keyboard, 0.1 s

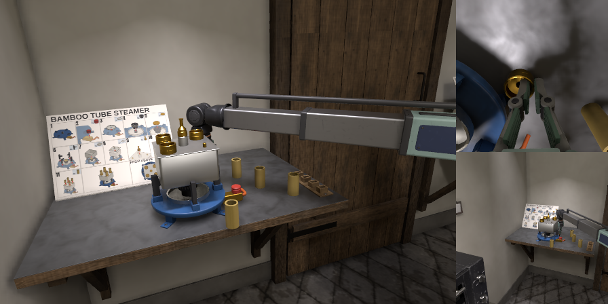R -101 402 948, 0 100 1, 48 -1 88, 7. Base. Camera 430, -2 31 95, 100 5 0

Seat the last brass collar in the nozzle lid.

> d1 r9 w3 x7
